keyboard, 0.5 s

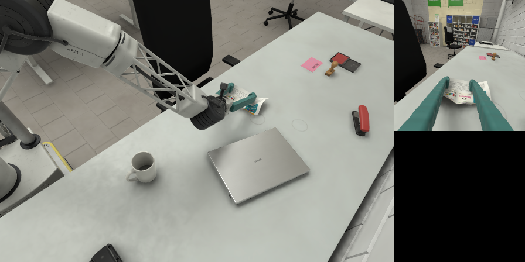R 238 752 813, 45 47 76, 85 3 -53, 88. Camera 1535, 3 79 61, 100 -4 0

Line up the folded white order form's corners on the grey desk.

> a6 s8 q10 z10
